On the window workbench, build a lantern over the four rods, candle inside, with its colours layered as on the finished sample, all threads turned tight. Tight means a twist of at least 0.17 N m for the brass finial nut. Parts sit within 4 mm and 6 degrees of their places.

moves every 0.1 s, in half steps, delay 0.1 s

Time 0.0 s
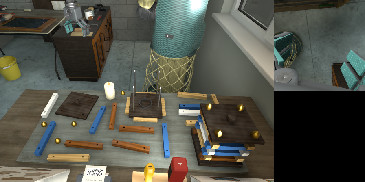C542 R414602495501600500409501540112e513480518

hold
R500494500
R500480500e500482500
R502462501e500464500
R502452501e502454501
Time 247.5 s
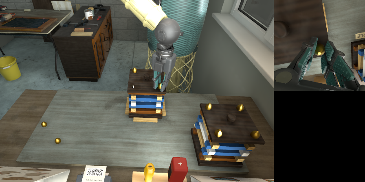C542 R527613391500600500585500448021e450502465

R499500502
R499504502
R499506502
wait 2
R501504503
R498504503
R495504504
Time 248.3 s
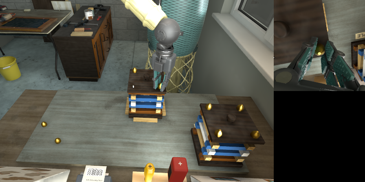C542 R527613391500600499585500447021e450502465

R496502507
R499502506
R500500504
R502498501
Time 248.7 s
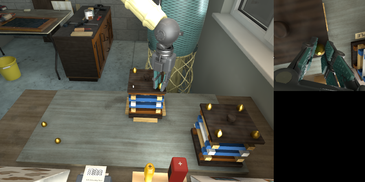C542 R527613391500600499585499448021e449502466

R503496499
hold
R501500498
R501502498
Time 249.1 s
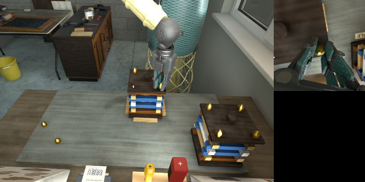C542 R527613391500600500585500447021e450502465

R500502500
R502502501
R502504501
hold
hold
R500502500
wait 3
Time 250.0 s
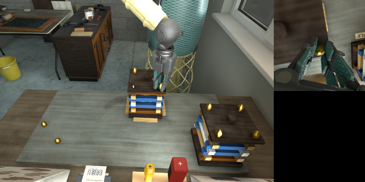C542 R527613391500600500585500447021e450502465

R501504498
R502504497
R504502498
R503502495
R503502492
R504502490
R504500493
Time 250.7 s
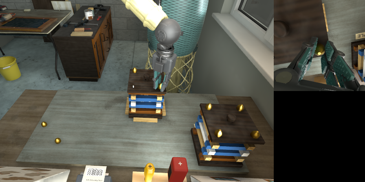C542 R527613391500600500585500447021e451502465

R502498497
R500496500
R499498502
hold
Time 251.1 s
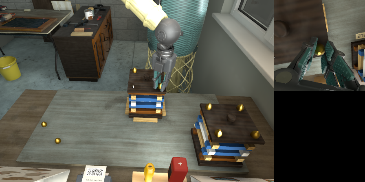C542 R527613391500600500585500447021e450502465

R500502500
R500502500
R500504500
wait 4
R502502501
R500502500
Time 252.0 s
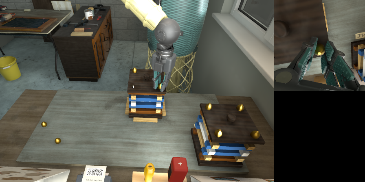C542 R527613391500600500585500447021e450502465

R498502499
R497504498
R498502496
R496502495
R493504496
hold
